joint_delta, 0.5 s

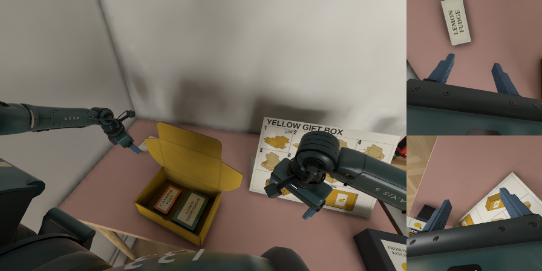R joints 72 30 -81 112 -113 98 -72, 410 -89 185, 12 -7 -99, 48 88 0, 92. L joints 89 75 -122 76 -75 39 -33, 472 533 91, 33 -7 -94, -44 -89 -9, 72. Torso joints 478. Base. Head 24 41. Camera 107 34 614, 69 30 -66, 40 -92 0

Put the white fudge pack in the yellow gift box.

R500500500500500500500500 L421357536282612500616503 B500500500
